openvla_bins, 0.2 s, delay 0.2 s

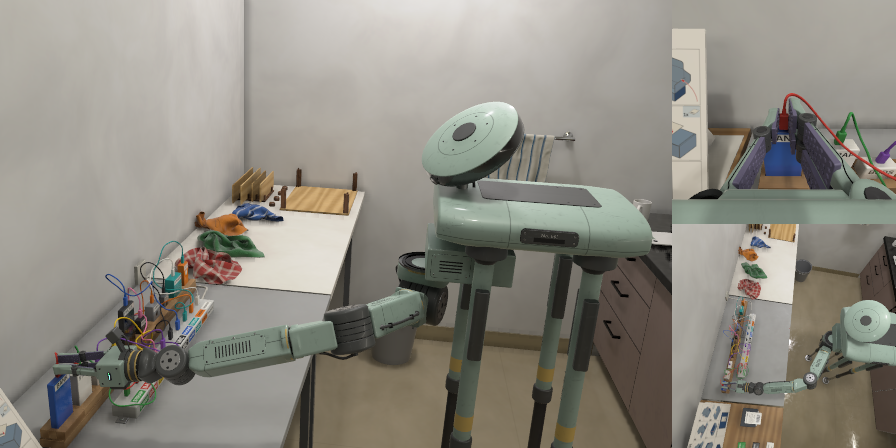R -569 299 1396, -99 4 15, 13 -31 94, 11. Base. Camera 1734, 4 -95 -31

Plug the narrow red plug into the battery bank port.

128 127 128 129 128 128 52 128 128 128
